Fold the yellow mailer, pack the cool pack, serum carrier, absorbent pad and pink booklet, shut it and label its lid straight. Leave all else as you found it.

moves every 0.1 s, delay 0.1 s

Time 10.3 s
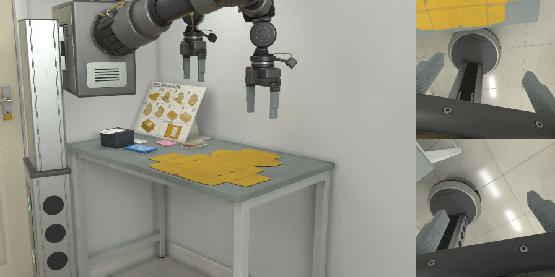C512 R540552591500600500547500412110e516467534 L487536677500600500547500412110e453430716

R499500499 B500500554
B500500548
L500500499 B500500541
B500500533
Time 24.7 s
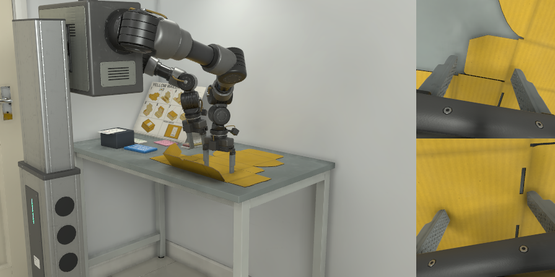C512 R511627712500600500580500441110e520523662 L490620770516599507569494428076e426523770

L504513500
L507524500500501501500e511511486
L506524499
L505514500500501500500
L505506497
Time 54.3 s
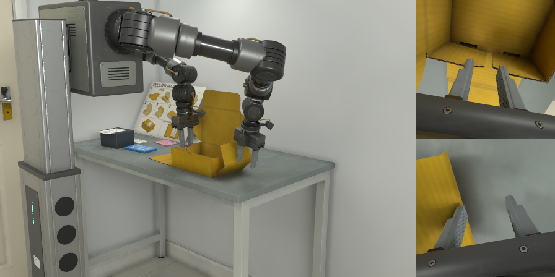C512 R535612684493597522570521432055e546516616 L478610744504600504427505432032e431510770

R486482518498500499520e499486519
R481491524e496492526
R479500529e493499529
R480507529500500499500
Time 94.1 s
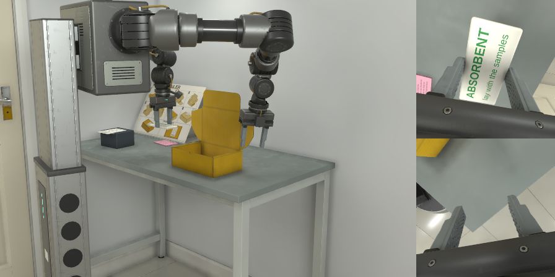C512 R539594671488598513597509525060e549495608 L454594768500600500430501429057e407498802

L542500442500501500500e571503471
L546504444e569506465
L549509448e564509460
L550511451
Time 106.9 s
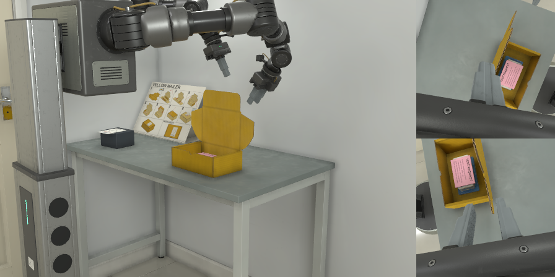C512 R541559707459582540571501570030e542485622 L518538739539591484441511420000e434470759

hold
hold
hold
hold
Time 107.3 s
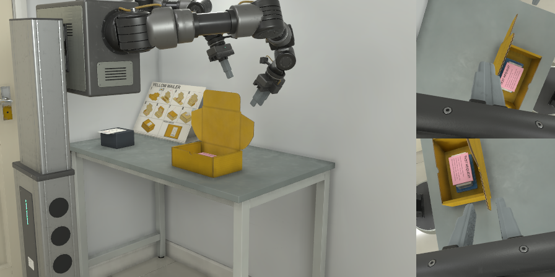C512 R544561705459582540572502570030e542485622 L522539737537591484441511420000e434470759

hold
hold
hold
hold
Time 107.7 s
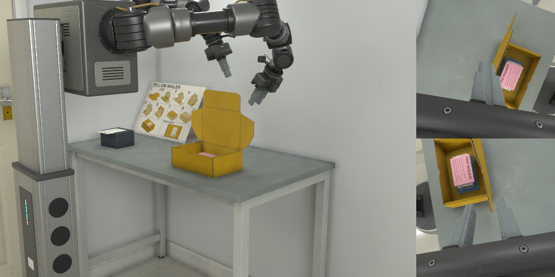C512 R543561706459582540572502570030e542485622 L521539738538591484441511420000e434470759

R499501500 L498503500
R497509501 L496520501
R497520501 L495537502
R499528502 L497533502
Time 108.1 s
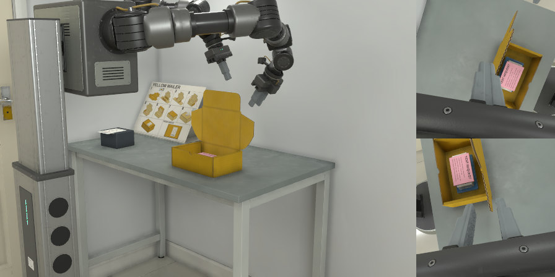C512 R543563706459582540572502570030e542486622 L520543737538591484441511420000e434472759

R500528502 L500515502
R499517501
R498505499 L499499499
hold
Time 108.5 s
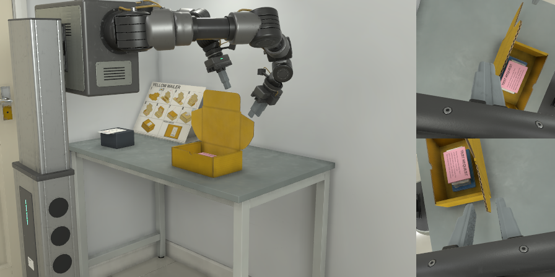C512 R543572706459582540572502570030e542492624 L520550738538591484441511420000e434478761

hold
hold
hold
hold
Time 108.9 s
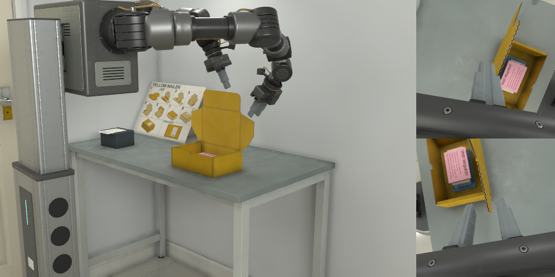C512 R543572706459582540572502570030e542492624 L520550738538591484441511420000e434478761

R500500500
hold
hold
hold
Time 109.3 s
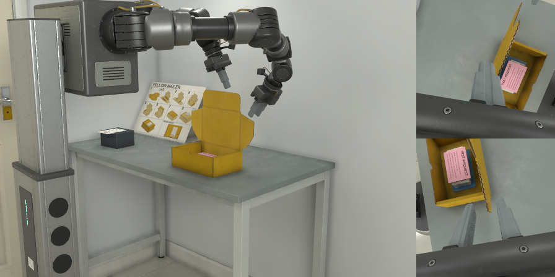C512 R543572706459582540572502570030e542492624 L520550738538591484441511420000e434478761

R495512506500500500496 L500503500
R489524511500500500492 L499506499
R486530513 L498509498
R488525512500500500471 L499509499
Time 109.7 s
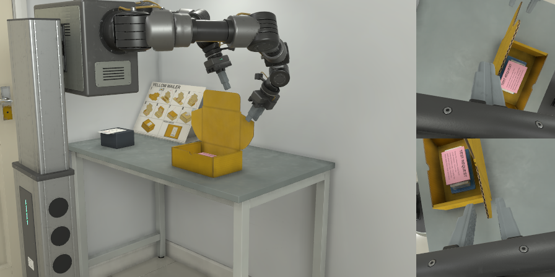C512 R540578709459582540571502570022e541495626 L520551738538591484441511420000e434478761

R493515507 L499509499
R497505503 L499508498
R499502500 L499508497
L498508496
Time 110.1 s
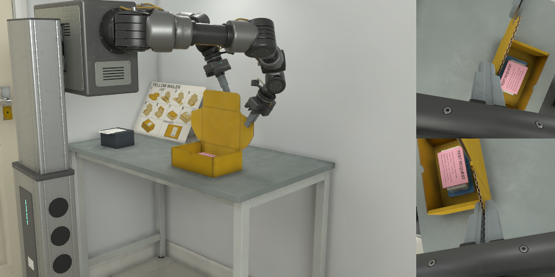C512 R538583711459582540571502570002e540500629 L520555737538591484441511420000e434481762

L488507489500499501500
L478506481e491499509
L474510476500500500500
L475519476
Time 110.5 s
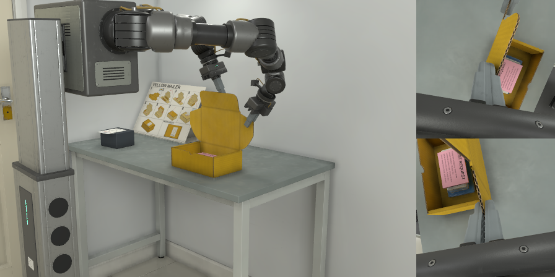C512 R537583711459582540571501571002e540500629 L514557732538591485442511420000e432482763

L479530481
L486537489
L494541498
L501541504
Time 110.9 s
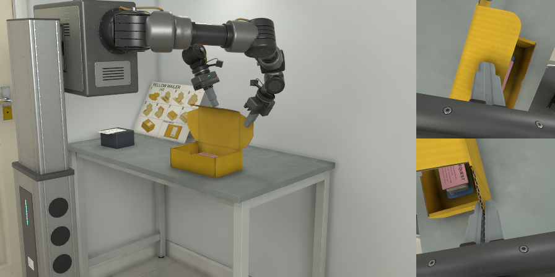C512 R537583711459582540571501571002e540500629 L508568724539591485442511420000e430488766

L507536510
L510531512
L508520510
L503508504
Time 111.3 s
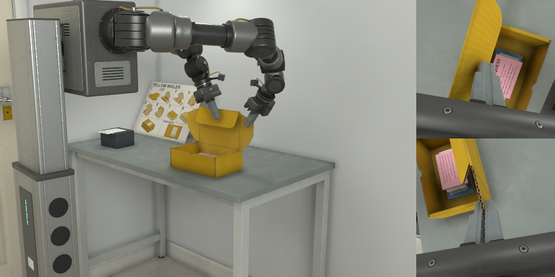C512 R537583711459582540571501570002e540500629 L510580728538591484441511420000e432497765

L496494496e499492501
R500502499500500500520 L489482491e496483504
L487468494499498501500
R501501497 L485460501497496502510
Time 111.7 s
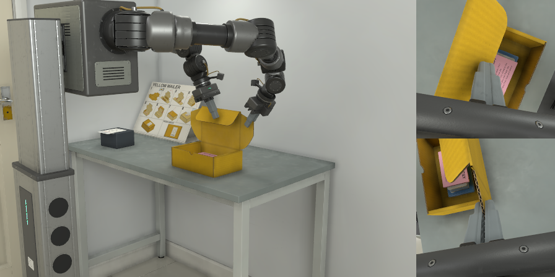C512 R538583711459582540572501570002e540500629 L508576726538591484441510420000e431495766

R511497489 L479470517492490503500
R521493478499501501504 L471487531488484505519
R524493474497507504500 L465500540485480507500
R521496477494513508508 L464502541485479507514e454508531
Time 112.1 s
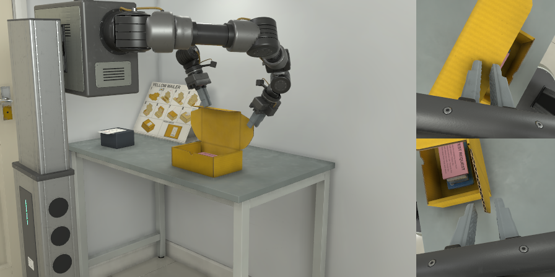C512 R543581706459582540572503569026e541499626 L498567733536591480455498411019e422490773

R515500484491519511500 L465503541485479507500e454507527
R509503490488524514507 L467503540485480507508
R505505494487527516500 L468505540485480507500
R504506495487527516507 L471507538485480507509
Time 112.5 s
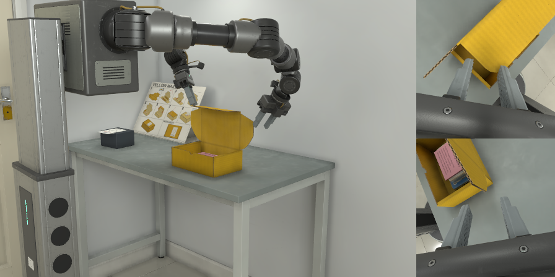C512 R549582700457581541586524544041e542500623 L484568749535589470484475405036e403494784

R505505496487527515500 L476511536485479507500
R505505495487527515507 L482514532485479507509
R505505495487526516500 L488518529485479507500
R505506495487527516508e500509500 L492521528484479507508
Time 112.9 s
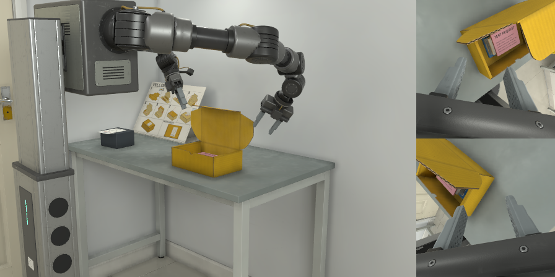C512 R550584698456579542588547503055e541505623 L475572763537585462514455412054e389499788

R504506496487526516500 L495523526485479506500
R504506495487527516507 L497525526485479506509e494518499
R504504496487527516500 L498525525485479506500
R505504496488525514500 L498522522486481506500
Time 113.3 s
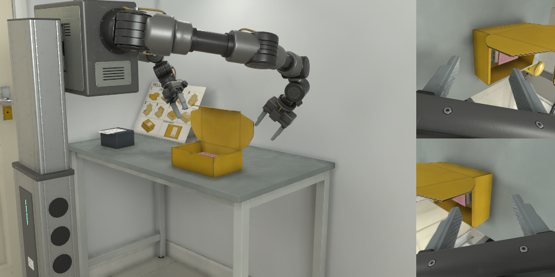C512 R552586696455577545569562463070e541509623 L473582774542579456542440432071e385507789

R503503497492516509500 L498515514491488504500
R501501499497507504500 L500506506497495502500
hold
hold
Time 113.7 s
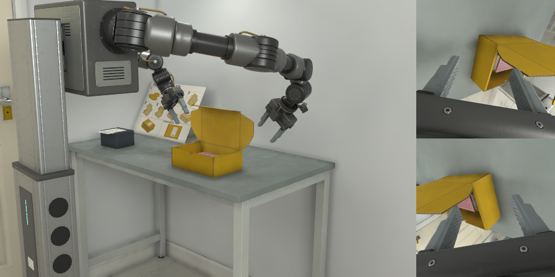C512 R554587696455577546553564445070e540512622 L472587779545576453554436446071e386512788

R500500499
hold
R499500502 L500500499
R494500509500499500500 L504499493
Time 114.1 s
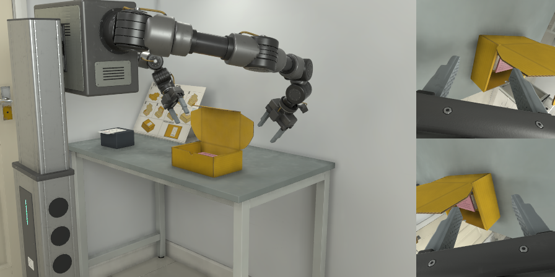C512 R554587695455576546553564445070e540512622 L472587779545577454554436446071e386512788

R488500516500498499500 L508499487501499499500
R486500514 L507499486
R488500505500499500500 L502500489
R490500497 L497499489
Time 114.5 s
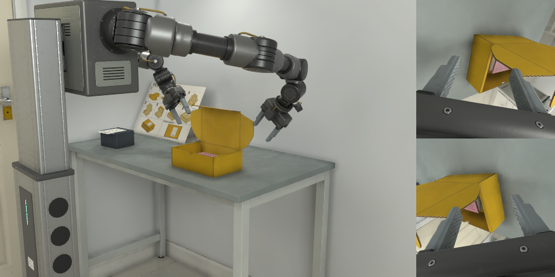C512 R549587700455577545555564446070e540512625 L475587775546577455554436445071e386513788

R488500494 L494499487
R485500492502497498500 L492500485501503498500
R483501492504493496500 L492501483503507496500
R482501495507488493500 L495502481507512492500
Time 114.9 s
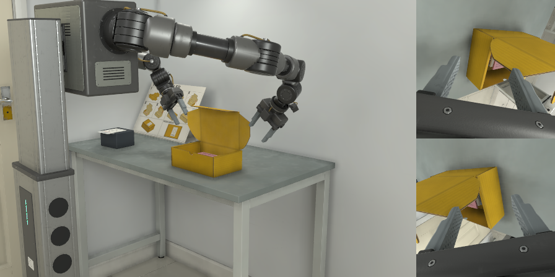C512 R545587697455577545557564448069e541514618 L472587770546577455552436444070e382514788

R481502500510482490500 L499502480510518489500
R481502507513477487500 L505502481513523486500
R484501512516473484500 L511501483515527484500e511495499
R486499517517471483500 L516499486516529483500e518490499
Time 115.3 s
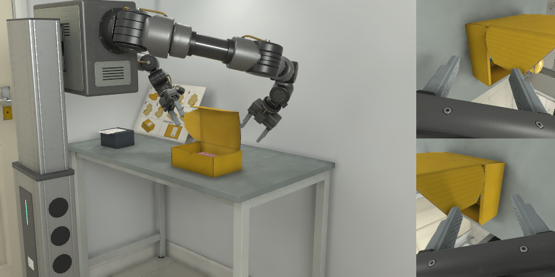C512 R538587697455577545576560475070e542515612 L472587763546576455525440424070e380515788

R488496520517471482500e500489512 L519496488517529483500e521490499
R490494521516471483500 L521494489517528483500
R491492522517471482500 L522492490517529482500
R491491523517472482500 L522491490517529482500
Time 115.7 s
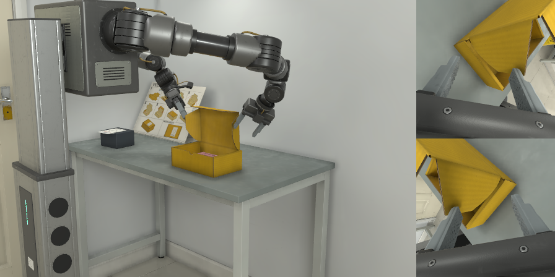C512 R534586705454577545589540522070e542512617 L479586758546576454479459411070e387511788

R491490522517472483500 L522490490517528483500
R491489521517472483500 L521489490517528483500
R491489520517472483500 L519489490517528483500
R491490516515474484500 L515490491515526484500
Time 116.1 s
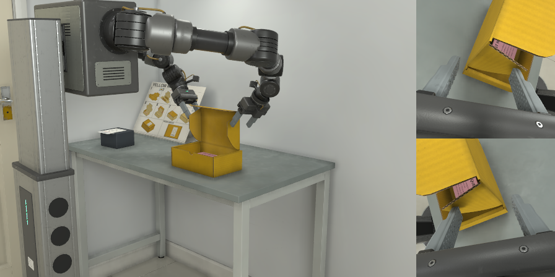C512 R530582713455577545578510562070e541507624 L488582755545577454438490422071e396507786

R493491512513477486467 L511492493513523486467
R496494507508486491500 L507494496508514491500
hold
R500500501501500500500
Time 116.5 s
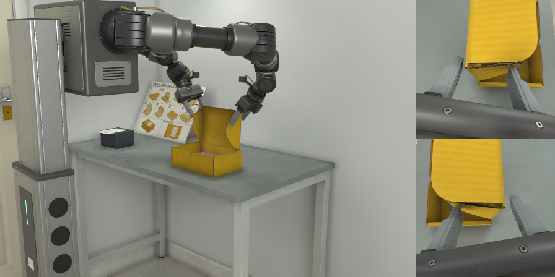C512 R527579717455577545558487580059e540503628 L492579753545577454420512441054e401503784

hold
R500500500
R499501499500500500500 L499501499501500499500
R493505493502499497500 L493506493503501497500e493500503
